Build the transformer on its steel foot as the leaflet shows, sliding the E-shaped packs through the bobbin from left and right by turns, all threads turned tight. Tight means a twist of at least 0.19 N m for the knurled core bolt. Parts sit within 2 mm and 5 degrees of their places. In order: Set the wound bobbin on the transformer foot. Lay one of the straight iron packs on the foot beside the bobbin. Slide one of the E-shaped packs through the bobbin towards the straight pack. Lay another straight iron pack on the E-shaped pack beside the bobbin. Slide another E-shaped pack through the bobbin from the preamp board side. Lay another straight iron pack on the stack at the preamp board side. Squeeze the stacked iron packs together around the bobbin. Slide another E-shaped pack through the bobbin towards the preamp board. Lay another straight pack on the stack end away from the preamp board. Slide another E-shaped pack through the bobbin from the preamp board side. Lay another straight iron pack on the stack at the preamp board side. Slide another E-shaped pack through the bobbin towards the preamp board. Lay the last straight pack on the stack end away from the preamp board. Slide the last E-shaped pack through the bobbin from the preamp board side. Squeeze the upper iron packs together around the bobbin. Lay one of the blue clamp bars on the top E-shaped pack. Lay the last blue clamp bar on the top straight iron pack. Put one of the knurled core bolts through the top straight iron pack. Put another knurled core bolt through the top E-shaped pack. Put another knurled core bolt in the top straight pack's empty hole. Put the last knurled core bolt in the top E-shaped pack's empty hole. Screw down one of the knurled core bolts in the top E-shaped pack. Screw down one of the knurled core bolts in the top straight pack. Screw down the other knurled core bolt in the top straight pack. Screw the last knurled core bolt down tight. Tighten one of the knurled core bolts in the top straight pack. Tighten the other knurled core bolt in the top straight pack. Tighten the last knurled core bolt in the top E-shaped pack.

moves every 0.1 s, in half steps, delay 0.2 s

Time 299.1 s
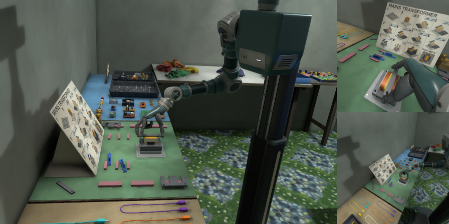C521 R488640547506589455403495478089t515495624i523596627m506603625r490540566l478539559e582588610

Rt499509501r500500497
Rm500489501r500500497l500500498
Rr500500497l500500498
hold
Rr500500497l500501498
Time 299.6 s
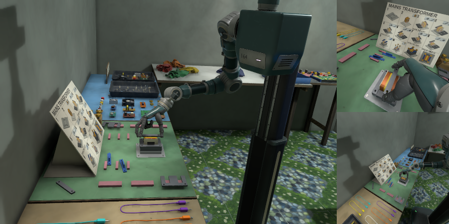C521 R488640547506589455403495478088t515498625i523598627m506604625r490540561l479539556e582588610

R501494502
R500486511t499510501r500501498l500501498
R499484526
R500492542
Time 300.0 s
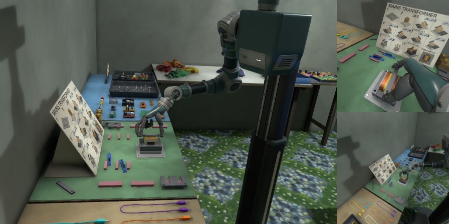C521 R488640547506589455403495478088t515498625i523598627m506604625r490540558l479540553e582588610

R500508540500498500500m501490501r499501499l500501499
R501532521
R503542501
R504534492r500501499
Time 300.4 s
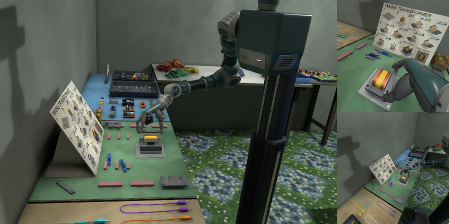C521 R488639555506589455403495477088t515498625i523598627m506604625r490541557l478541552e582583616

R502520493
R501508496
hold
hold
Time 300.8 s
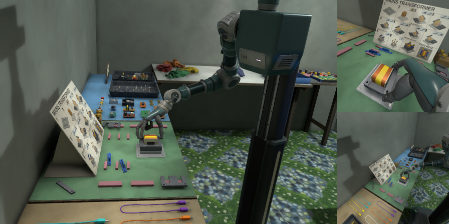C521 R488646554506589455403495477088t515498625i523598627m506604625r490542556l478542551e580584615

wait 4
R502502495501502502500
R504502492501504502500
R502504495
R501504497
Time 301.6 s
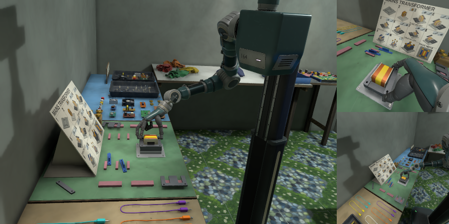C521 R488647554506589455403495478088t515498625i523598627m506604625r490542556l478542551e581585615

hold
hold
hold
Rt500504501m500495501
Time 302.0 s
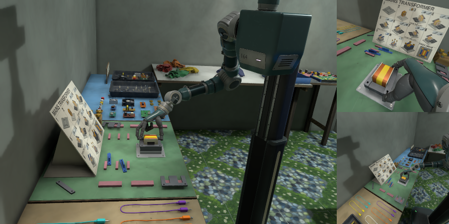C521 R488647554505589455402495479088t515498625i523598627m507604625r490542556l478542551e582585614

Rt500499500m500499500
Ri500501500m500501500
Rt500499500i500502499m500502500
Rt500498500i500502499m500501500
Rt500497500
Rt500497500i500504499
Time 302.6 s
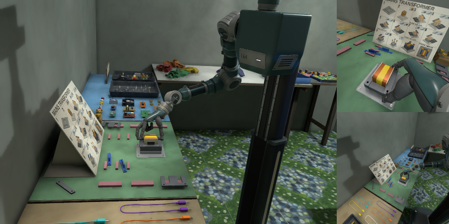C521 R488647554505589455402495479091t515496625i523598627m507606625r490542556l478542551e582585614

hold
hold
Rt500499500r500500501
hold
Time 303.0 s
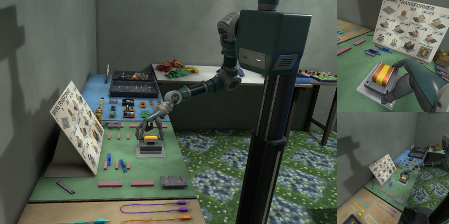C521 R488647554505589455402495479096t515493624i523600626m507607625r490542556l478542551e582585614

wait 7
R500484506
R500468511
R504452501503500501500t500497499i500501500r500499501l500499501
R513444478507500502500i501503499r500498503l500498504
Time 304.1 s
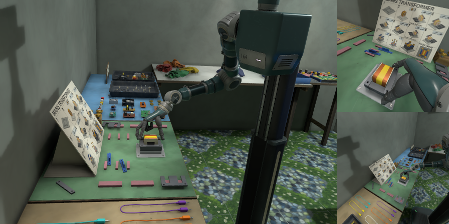C521 R488646554505589455402495479096t515492624i523601626m507607625r490542557l478542551e582585614

R528456437513500502500t501497499r500498507l500499503
R539474401519502500500i501504499l501499505
R542486382522502501500t500499500l501499504e522546407
R540490381520502501500r500500502l501499504e496532437
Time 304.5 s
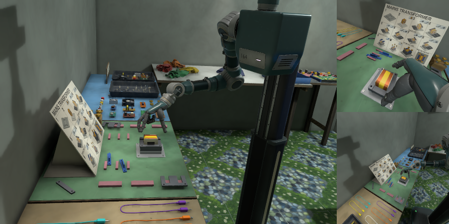C521 R491636550504591460402495479096t515489623i524602626m507607625r490540561l478540554e586586610

R539496384520500501500r500500502l500500502e470526460
R539500384520500503500i500501500e453528464
R541504383522502503500e440528458
R541510383522502503500e427528450
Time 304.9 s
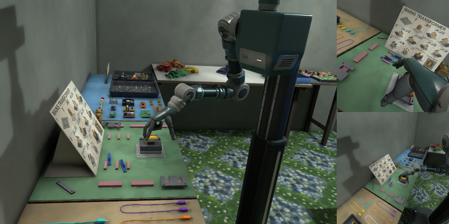C521 R500634525503596474402498480096t515488623i524605624m507607625r490540565l479539559e587595595

R539524386520500501500e418524445
R538540395518500502500e415520441
R535548409515500501500e420512444
R530548423511500500500e427506446
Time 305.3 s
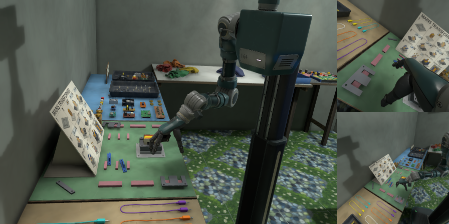C521 R508637501501599489402499481096t515488623i524605625m507607625r490540566l478539559e572601583

R523538445509500501500e446502458
R517524464e474502469
R511510483502500499500
hold
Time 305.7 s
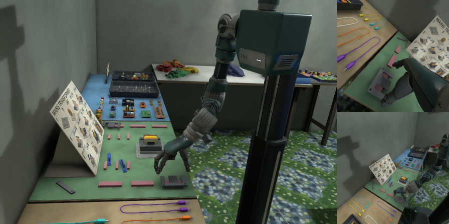C521 R513647485500600500402500481096t515488623i524605625m507607625r490540566l478539559e557602572

R502500499
hold
hold
Ri499501500m499500500r500500501
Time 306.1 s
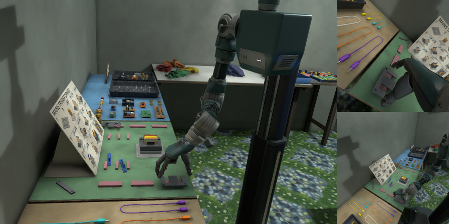C521 R515649483500600500402500481096t515488623i524605625m507607625r490540566l478539559e556603570

Rr500499514l501498506
Ri498501500m498500500r498511539l501500526
Ri498501500m498500500r497544552l497524546
Rr496560539l492559537
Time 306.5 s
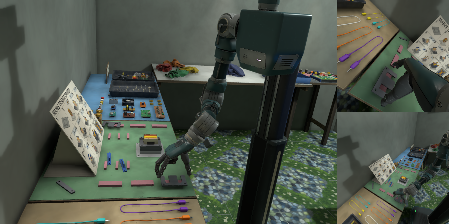C521 R514649483500600500402500481096t515488623i523605624m506607625r490538576l479537564e556603570

Rr500548514l492561514
Rr501527500l496536497
Rr501512498l500512495
R504502499t500502501i500498501m500497500r500504499l501504498
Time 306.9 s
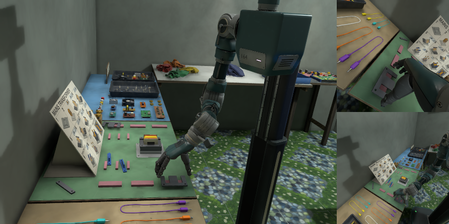C521 R514649483500600500402500481096t515488623i521606624m504607625r487598623l472596606e556603570

R504516494t500504501i500495501m500498500
R505532490t500501500i500498500m500498500
R504534492
R503528497500498500500i500504499
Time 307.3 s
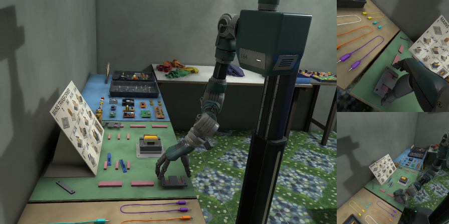C521 R515651483500600500402500481096t515490624i521601626m504605625r488604622l472603603e556603569

Ri500504499
R503506501i500503499
hold
Rt500501501
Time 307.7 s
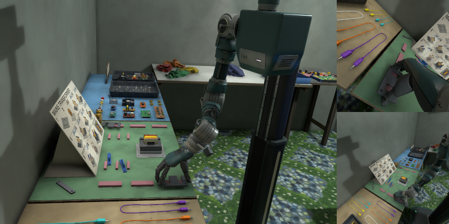C521 R515656482500600500402500480096t515489623i521603625m504604625r488604622l472603603e557603568

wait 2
Rt499496498i501505498m500498500r499509497l498503498
Rt500498499i502504498
Rt501501500m500499500r499509497
Rt501500500i501504498r499509496
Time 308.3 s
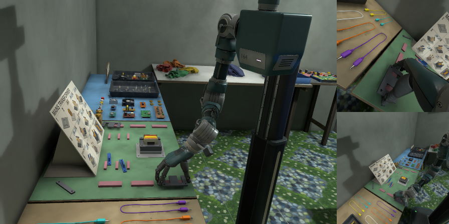C521 R515656482500600500402500480096t515489623i521604625m504604625r487607621l472603603e557603569

Rt500498500r499508496
Rr499507497
Rt500500501
Rt501506501r500503499
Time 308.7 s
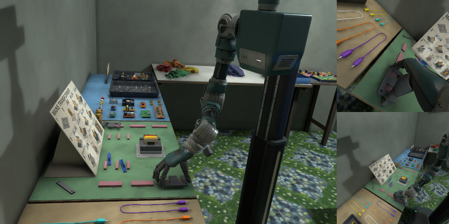C521 R515656482500600500402500480096t515487623i523604625m504602625r486619616l471603603e557603569

Rt501506502i500504499r500502499
Rt500499500
Ri500504498
Rt500497499i500505498
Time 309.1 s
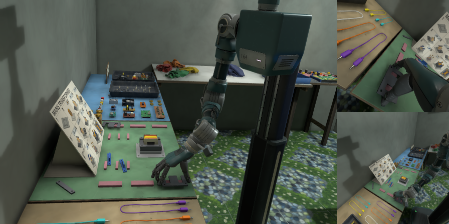C521 R515656482500600500402500480096t515490623i523605625m504602625r486624614l471603603e557603569

Rt500500499i500507497
Rt501508501i500508496
Rt501511502i500504498
Rt501512502i500504498
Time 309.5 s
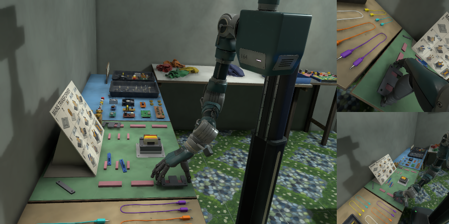C521 R515656482500600500402500480096t515488623i523612622m504602625r486625614l471603603e557603569

Rt502511502
Rt502510501i500504498m500498501
Ri500504498m500495501
Ri500504498m500492502
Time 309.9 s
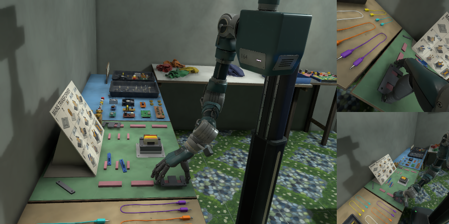C521 R515656482500600500402500480096t517498625i523615620m504605625r486625614l471603603e557603569

Ri500504498m500490501
Ri500504498
hold
hold
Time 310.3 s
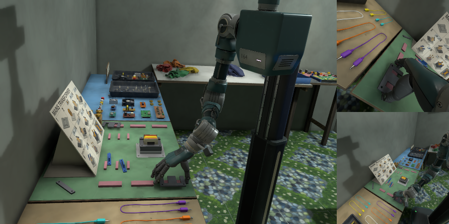C521 R515656482500600500402500480096t518499625i523620618m504605625r486625614l471603603e557603569

hold
hold
R504500499
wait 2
Rt499505500i501501499m501497500
Rt499505501m501495500
Rm502493500
Rm502491501
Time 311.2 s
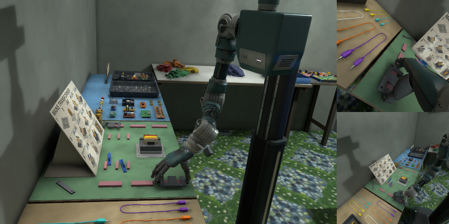C521 R515656482500600500402500480096t519498624i523623616m504604625r486625614l471604603e557603569

Rm501491501l500503498
hold
Rm499492501
hold
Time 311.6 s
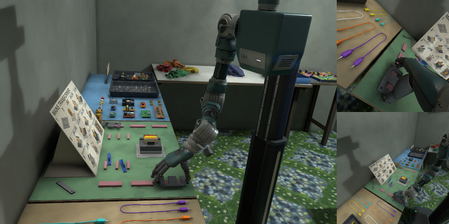C521 R515656482500600500402500480096t518497624i524624615m505603625r486625614l471604602e557603568

hold
Rt500501500i500499501m501505500l499503498
Rt500501500m502506500
Ri499500500m502507499
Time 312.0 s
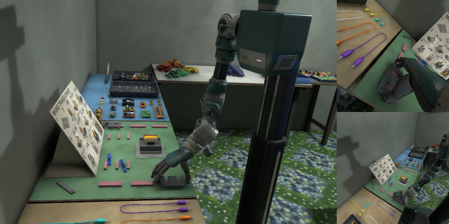C521 R515656482500600500402500480096t518496624i524624615m504603625r486625614l471605602e557603568

Rt500500501m501502499
Rt500499500i500501499m499498500l499503498
Rt500500499m499496501
Rt500500499
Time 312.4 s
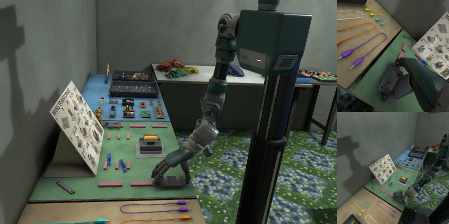C521 R515656482500600500402500480096t518496625i523623615m506609624r486625614l471605602e557603568

Ri500499501m499499500l499503498
hold
Ri500500501l499503498
hold
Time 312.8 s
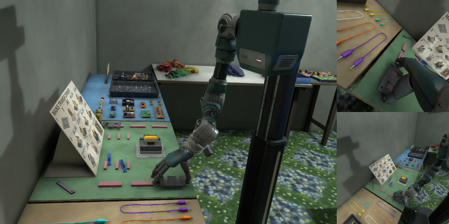C521 R515656482500600500402500480096t518496624i523624615m505606625r486625614l470608600e557603568

hold
Rt499499500i500502498
Rt500502501
hold
Rt500501500
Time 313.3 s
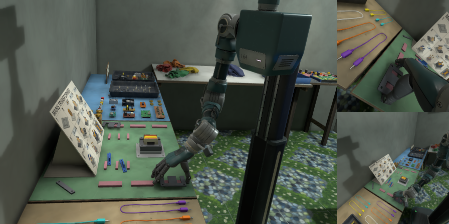C521 R515656482500600500402500480096t518496624i523622616m504606625r486625614l469610599e557603568

Rt500497499
Rt499493498
Rt499496499
Rt500501501
hold
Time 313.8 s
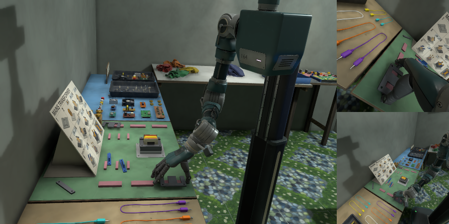C521 R515656482500600500402500480096t518494623i523621617m504606625r486625614l469610599e557603568

hold
hold
Rt500497499m500495500
Rt499502500
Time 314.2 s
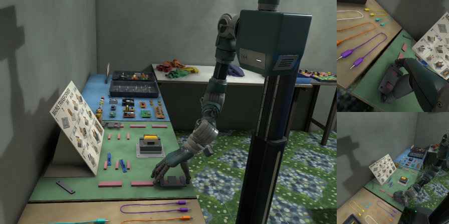C521 R515656482500600500402500480096t518495624i523621617m504606625r486625614l469610599e557603568

Rm500494501
Rm500493501
Rt499501501m499492501
Rm499491501
Rt498502501
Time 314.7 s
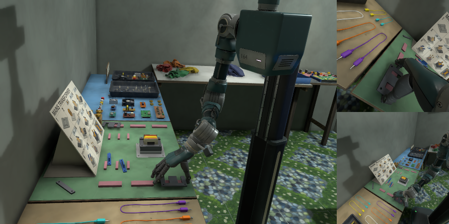C521 R515656482500600500402500480096t517494624i523621617m504602625r486625614l469610599e557603568

Rt498503500m501494500
Rm502497500
Rm502499499
hold
